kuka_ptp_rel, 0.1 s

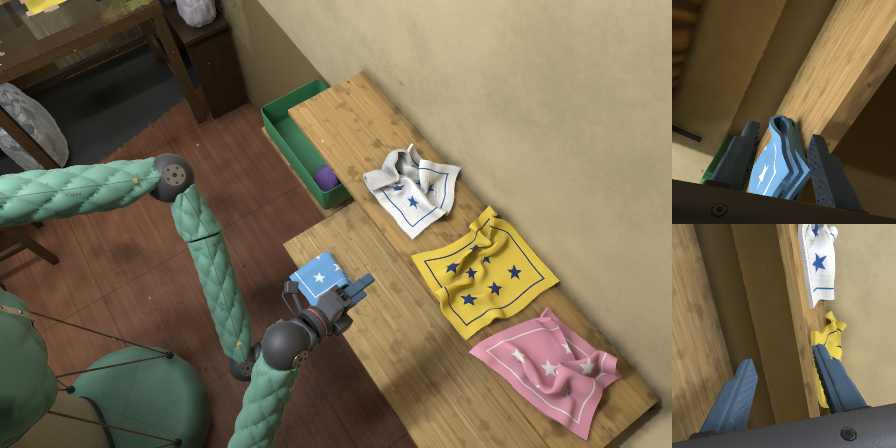R joints 19 28 -6 125 21 -66 -74, 802 -313 1123, 94 14 -31, 31 4 95, 50. L joints 70 -3 -124 89 -16 -103 -134, 712 -235 819, 100 0 0, 0 -25 -97, 43. Torso joints 744. Base. Camera 595 -554 2079, 23 37 -90, 83 -55 -2

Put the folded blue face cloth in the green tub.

R: PTP_REL {A1 -0.14, A2 -0.02, A3 0.00, A4 -0.04, A5 -0.06, A6 0.16, A7 -0.03}
L: PTP_REL {A1 -0.79, A2 0.42, A3 0.41, A4 0.06, A5 -1.31, A6 -0.27, A7 3.94}
L: GRIP(46.3)
SET_torso({t1 1.5})
